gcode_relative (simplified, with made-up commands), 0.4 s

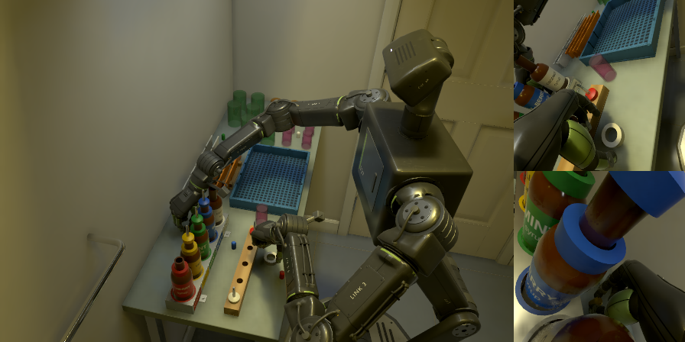R 584 -124 23, 0 -1 -100, 82 58 0, 1, tips 15 36 124, 15 61 126, 7 43 69, -10 40 61, -21 39 56. L 329 -11 46, 0 1 -100, -50 86 1, 41, tips 15 -8 124, 15 -85 125, 6 -44 75, -10 -40 66, -21 -39 59. Base. Camera 410 800 1021, -3 -77 -64, -100 2 2

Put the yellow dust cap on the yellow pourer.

T1 G91 G1 X0.0 Y4.9 Z35.9 A0.0 B0.0 C0.0 S0.0
T1 M100 (middle) 0.1 0.2 -3.5
T1 M100 (ring) 0.1 0.8 -2.0
T1 M100 (little) -0.3 1.3 -2.4
T2 G91 G1 X0.0 Y0.0 Z0.0 A0.0 B0.0 C0.0 S40.5
